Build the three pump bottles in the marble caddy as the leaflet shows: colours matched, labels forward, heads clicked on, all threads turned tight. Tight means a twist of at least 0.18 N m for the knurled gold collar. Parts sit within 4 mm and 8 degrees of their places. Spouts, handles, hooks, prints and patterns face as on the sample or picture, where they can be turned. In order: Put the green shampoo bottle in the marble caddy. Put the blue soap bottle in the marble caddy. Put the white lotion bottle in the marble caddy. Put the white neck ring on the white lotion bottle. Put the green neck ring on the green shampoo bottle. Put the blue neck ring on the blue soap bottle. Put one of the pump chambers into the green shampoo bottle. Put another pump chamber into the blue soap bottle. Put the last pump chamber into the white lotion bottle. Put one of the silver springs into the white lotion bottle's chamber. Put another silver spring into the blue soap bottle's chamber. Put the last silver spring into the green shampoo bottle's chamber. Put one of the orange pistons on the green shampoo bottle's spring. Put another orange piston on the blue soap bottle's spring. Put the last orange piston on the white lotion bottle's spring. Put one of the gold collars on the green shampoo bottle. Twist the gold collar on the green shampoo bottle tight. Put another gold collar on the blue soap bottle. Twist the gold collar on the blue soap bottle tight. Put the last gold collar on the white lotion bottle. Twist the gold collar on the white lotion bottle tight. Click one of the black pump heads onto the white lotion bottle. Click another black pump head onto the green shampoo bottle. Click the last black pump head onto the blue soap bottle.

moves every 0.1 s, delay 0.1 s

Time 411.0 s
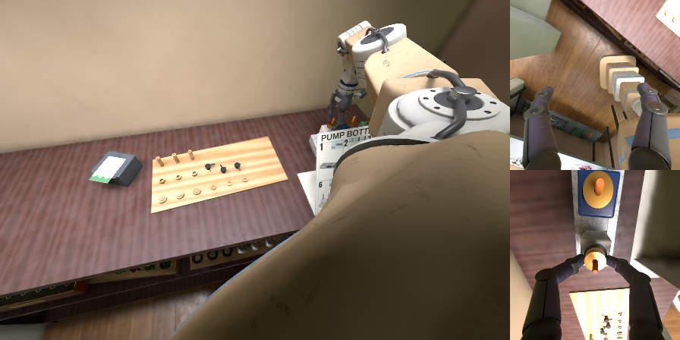C553 R580629406499600500503500400026t500478646i500521646e565543355 L385545231500600500567500574126t500575646i500426647e407477181 E452553

R499498497500552500500
R500498497500551500500
R500498497500553500500
R500498497500552500500
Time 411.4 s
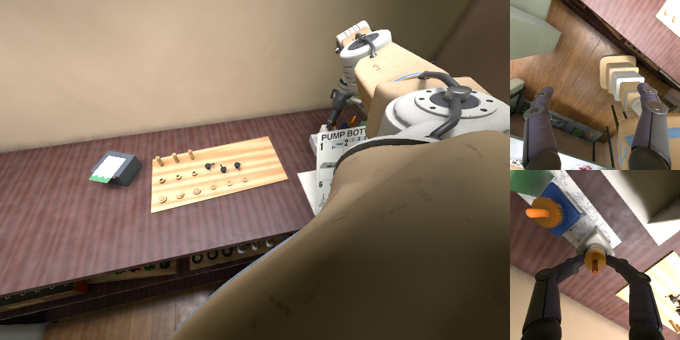C553 R579628406500600500432500427026t500478646i500521646e561546355 L385544231500600500567500574126t500575646i500426647e408477181 E452553

R500498497500552500500
R500498497500552500500
R500498497500551500500
R500498497500552500500
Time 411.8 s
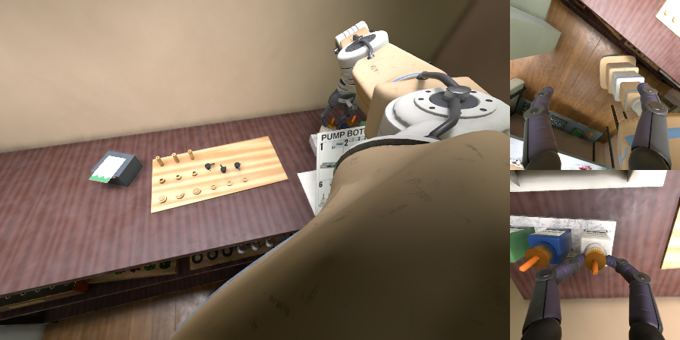C553 R579628406500600500400500496026t500478646i500521646e560547356 L385544231500600500567500574126t500575646i500426647e408477181 E452553

R500498497500552500500e505496500
R500498498500551501500
R500498498500551501500
R499498497500553500500
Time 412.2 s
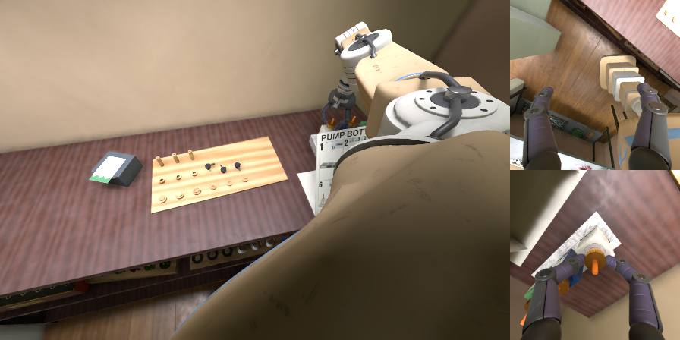C553 R580629406500600500426500567026t500478646i500521646e561546355 L385545231500600500567500574126t500575646i500426647e407477181 E452553

R499498497500552500500e500500500
R499498497500552500500
R500498498500552500500
R500498498500551500500e501499500
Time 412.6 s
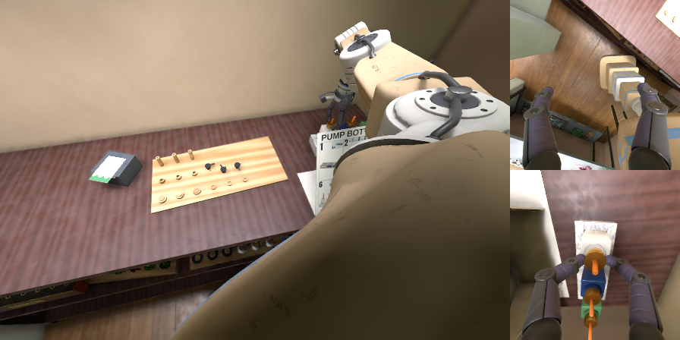C553 R579629406500600500494500600026t500478646i500521646e561546355 L385544231500600500567500574126t500575646i500426647e407477181 E452553

R500498497500553500500
R500498497500553500500
R500498497500552500500e500500500
R500498498500540500500
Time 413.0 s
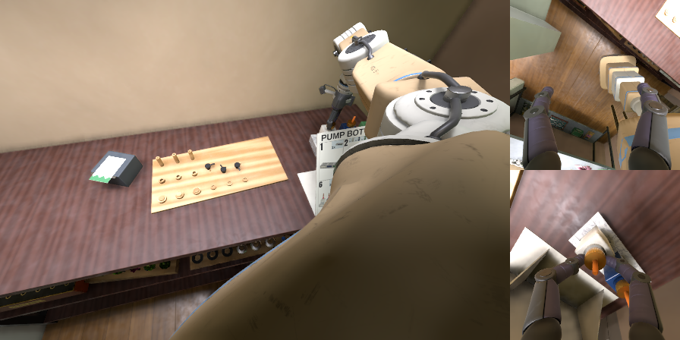C553 R579629405500600499567501575026t500478646i500521646e560547355 L385544231500600500567500574126t500575646i500426647e407477181 E452553

R500498498501519500500
R499498497501505500500
R500498497
hold
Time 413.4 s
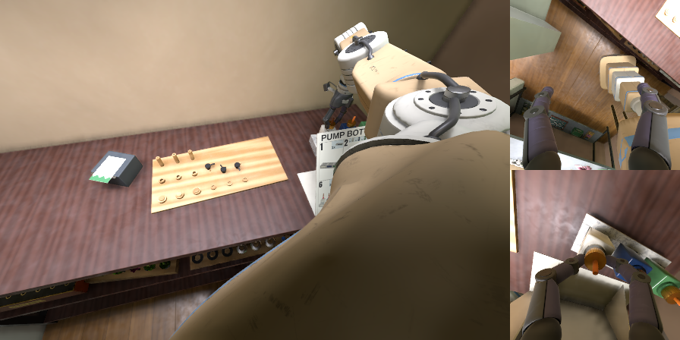C553 R579629406500600500584500554026t500478646i500521646e560547356 L385544231500600500567500574126t500575646i500426647e407477181 E452553

hold
R500498497500499500500t500511496i500483494
R500498497500494500500t500505499i500493498
R500498498500477500500t500499500i500501500
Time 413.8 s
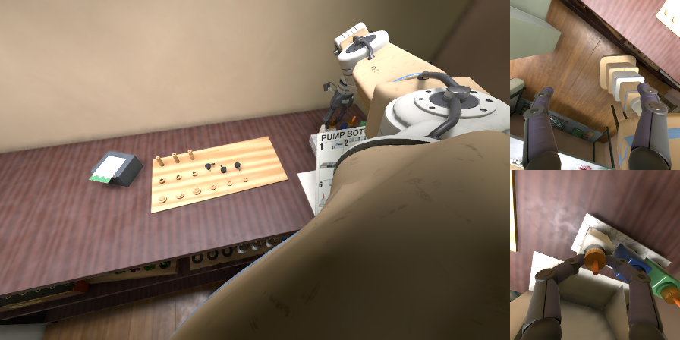C553 R580629406500600500583500556026t500478646i500522646e560547355 L385544231500600500567500574126t500575646i500426647e407477181 E452553

R499498498500459500500t500497500i500503500
R499498497500449500500t500496500i500505500
R500498497501446500500t500494500i500506500
R500498497501446500500
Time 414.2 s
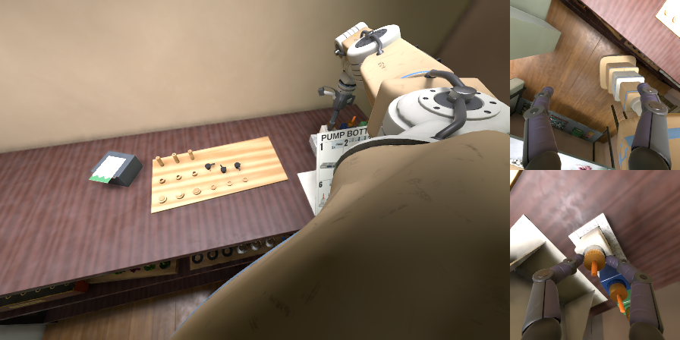C553 R579629406500600499536501593034t500474646i500525646e564544355 L385544231500600500567500574126t500575646i500426647e407477181 E452553

R500497498501445500500i500503500
R500497497500446500500i500501500
R499498497500446500500
R499498498500446500500
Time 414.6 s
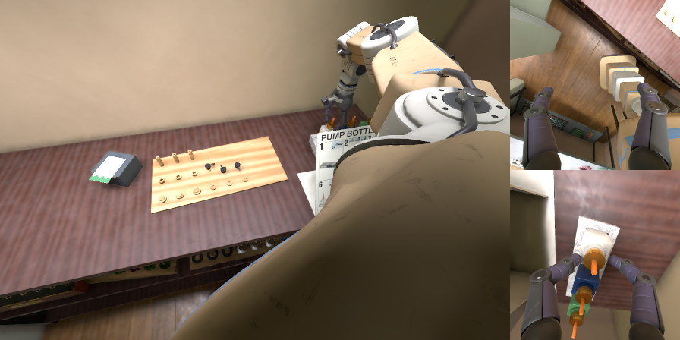C553 R579629405500600500456500590042t500470646i500529647e569541354 L385544231500600500567500574126t500575646i500426647e407477181 E452553

R500498498500445500500
R500498498500445500500e497500501
R500498498501447500500e498504501
R500498497501446500500
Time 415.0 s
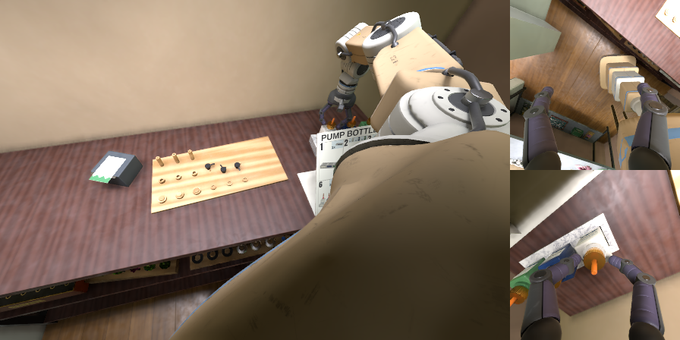C553 R579629406500600500404500529042t500470646i500529647e570539354 L385544231500600500567500574126t500575646i500426647e407477181 E452553

R501498497500446500500
R500497498500445500500e495501502
R499497498500447500500
R500498497500446500500e496502501
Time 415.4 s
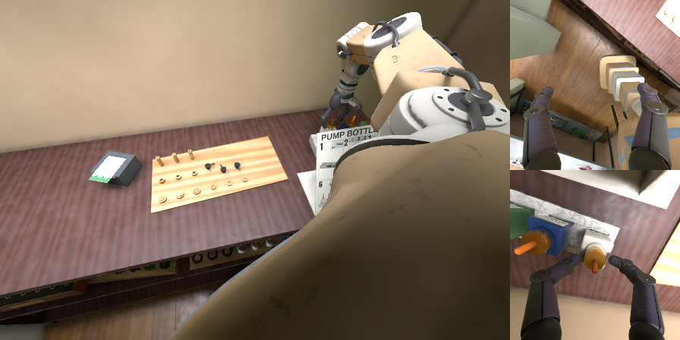C553 R579629406500600500413499451042t500470646i500529647e570539354 L385544231500600500567500574126t500575646i500426647e407477181 E452553

R500498497501446500500e498504501
R500498498501445500500
R500498498500449500500
R499498498500469500500
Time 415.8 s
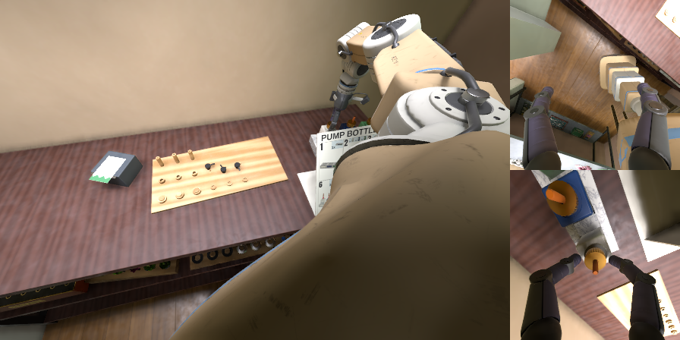C553 R579629406499600500475500403042t500470646i500529647e570540354 L385544231500600500567500574126t500575646i500426647e407477181 E452553

R500498497500489500500
hold
hold
R500498498
hold
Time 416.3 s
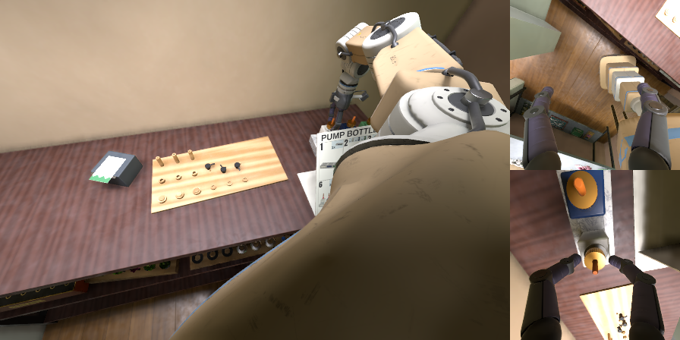C553 R579629405499600499494499400042t500470646i500529647e570539354 L385544231500600500567500574126t500575646i500426647e407477181 E452553

hold
Rt500505500i500495500
hold
Rt500505500i500495500
Rt500505500i500495500
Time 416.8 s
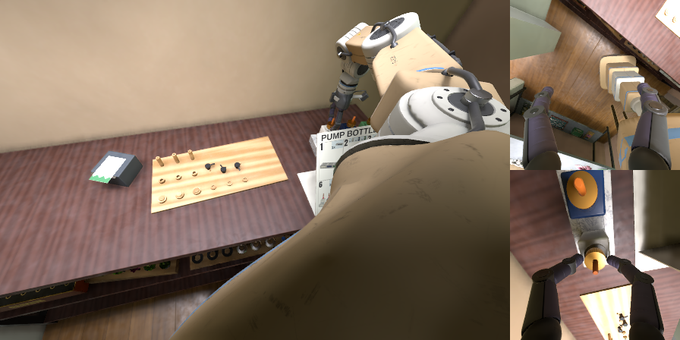C553 R579629405499600499494499400034t500475646i500525647e570540354 L385544231500600500567500574126t500575646i500426647e407477181 E452553

Rt500505500i500495500
Rt500505500i500495500
Rt500507497i500489496
Rt500522490i500467484
Rt500534480i500452468
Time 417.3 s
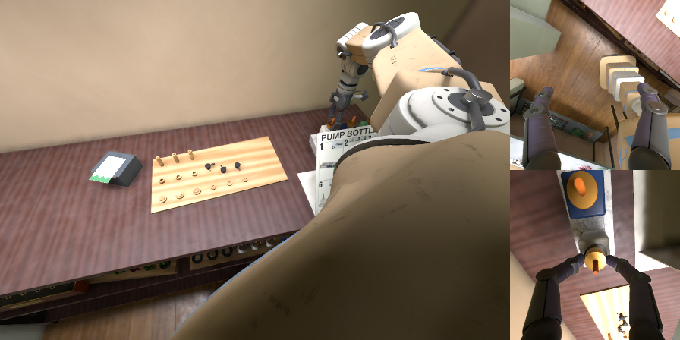C553 R579629405499600499494499400028t500478646i500523647e570539354 L385544231500600500567500574126t500575646i500426647e407477181 E452553

Rt500537478i500449464
R500497498501511500500
R500498498501530499500
R500498497500543500500
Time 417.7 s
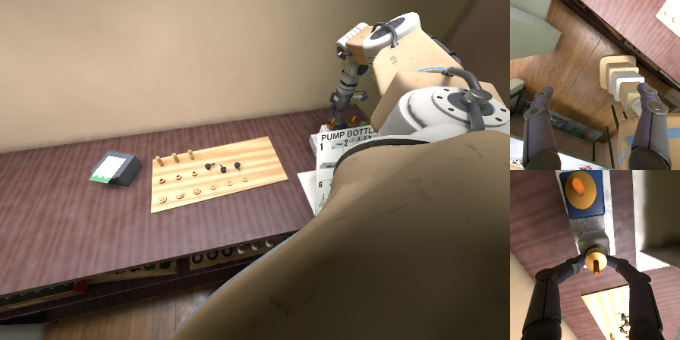C553 R579629406499600500487500401024t500480645i500522646e570539354 L385544231500600500567500574126t500575646i500426647e407477181 E452553

R500498497500547500500
R500498498500547500500
R500498498500547500500e482512504
R499498497500548500500
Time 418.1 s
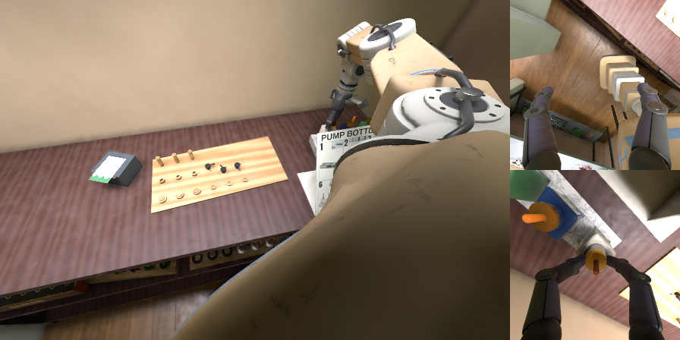C553 R580629406500600500429500430024t500480645i500522646e568542354 L385544231500600500567500574126t500575646i500426647e407477181 E452553

R500499497500547500500
R500498497500548500500
R500498497500547500500
R500498497500548500500
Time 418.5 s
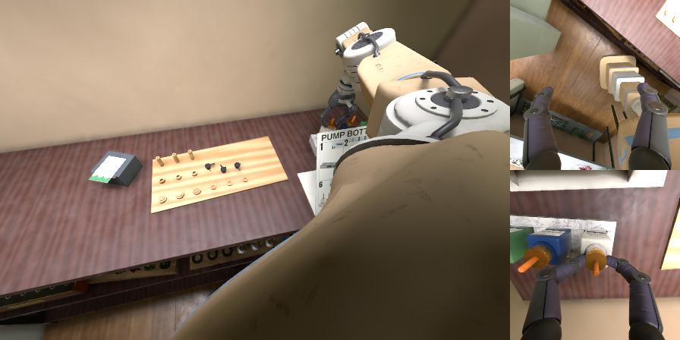C553 R580629405500600500400500495024t500480645i500522646e562546355 L385544231500600500567500574126t500575646i500426647e407477181 E452553

R500498497499547500500
R500498497499540499500
R500498498500527499500e500499500
R499498497500518500500
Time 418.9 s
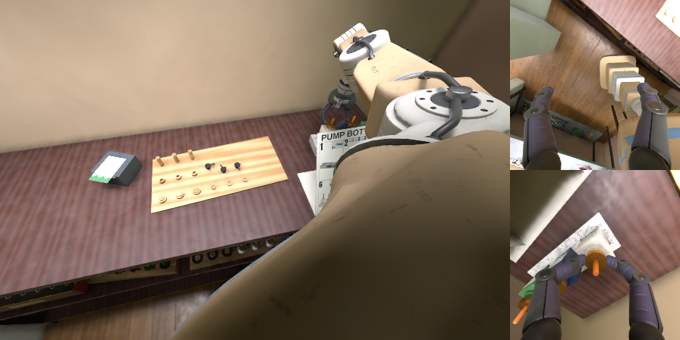C553 R580629405500600499419500558024t500480645i500522646e561547355 L385544231500600500567500574126t500575646i500426647e407477181 E452553

R500497497500515500500
R500497497500514500500
R499498497500514500500
R499498497500514500500
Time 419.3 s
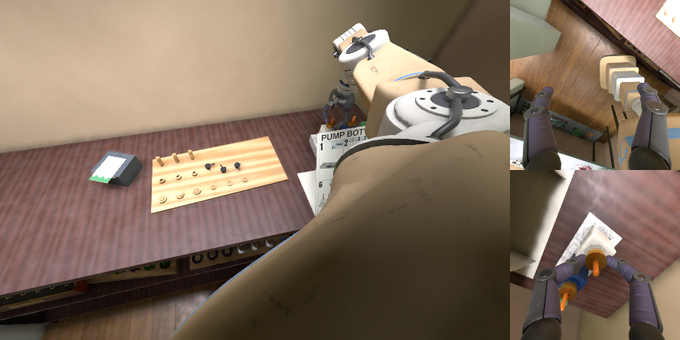C553 R580629406500600499436500577024t500480645i500522646e561547355 L385544231500600500567500574126t500575646i500426647e407477181 E452553

R500498497500514500500
R500498497500515500500
R500498497500515499500e500499500
R500497497500514499500e502497500
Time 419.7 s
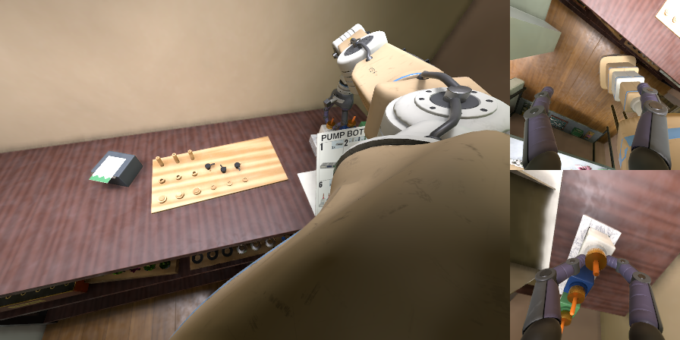C553 R579629406499600499454500589024t500480645i500522646e560547355 L385544231500600500567500574126t500575646i500426647e407477181 E452553

R500497497500514500500
R500498497500515500500
R500498497500514500500
R499498496500514500500
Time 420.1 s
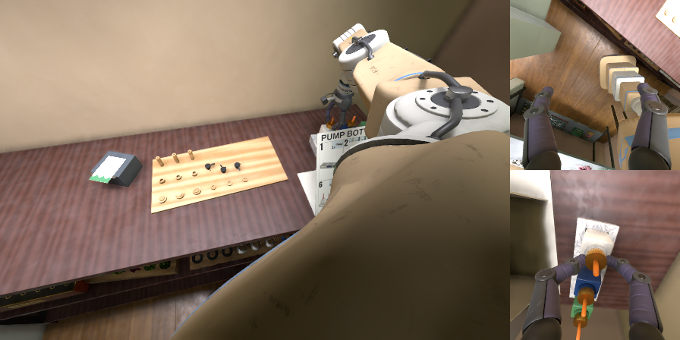C553 R580629406500600499475501597024t500480645i500522646e561547355 L385544231500600500567500574126t500575646i500426647e407477181 E452553

R499498496500515500500
R500498497500515500500
R500498497500514500500e502498500
R500497497500514500500e505495501
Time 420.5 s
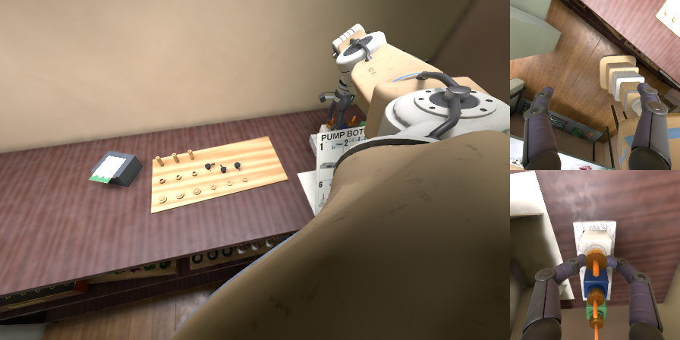C553 R580629406500600499496501600024t500480645i500522646e560547355 L385544231500600500567500574126t500575646i500426647e407477181 E452553

R500497497500515500500
R500498497500515500500
R499498497500514500500
R499498497500514500500
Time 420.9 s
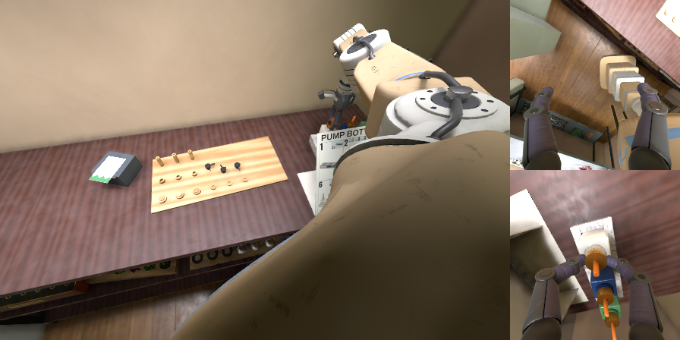C553 R580629406499600499518501598024t500480645i500522646e561547355 L385544231500600500567500574126t500575646i500426647e407477181 E452553

R499498497500515500500
R500498497500515500500
R500498497500514500500e501499500
R500498497500514500500e504497500
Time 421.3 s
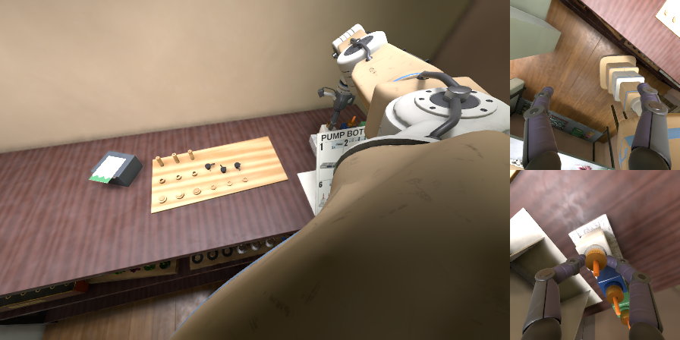C553 R579629406499600499539501592024t500480645i500522646e560547355 L385544231500600500567500574126t500575646i500426647e407477181 E452553

R500498497500515500500
R500498497500513500500
R500498497500495500500t500535480i500449463
hold
